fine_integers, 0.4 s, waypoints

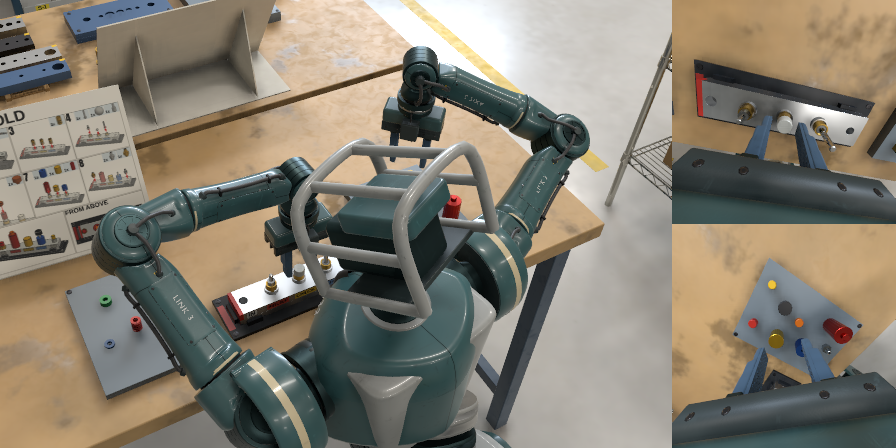R 341 -341 146, 0 0 -100, -83 -55 0, 48. L 302 -38 77, 0 0 -100, -19 -98 0, 34. Base. Camera -429 535 1138, 52 -47 -72, -64 -76 3
34087,-34135,14559,-27684,14834,-24,4793,30157,-3761,7668,-31261,3063,-18,3383,0,0,0

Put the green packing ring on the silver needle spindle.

34081,-34127,14567,-27685,14834,-27,4793,32980,680,11710,-31257,3061,-24,3383,-11,4,0
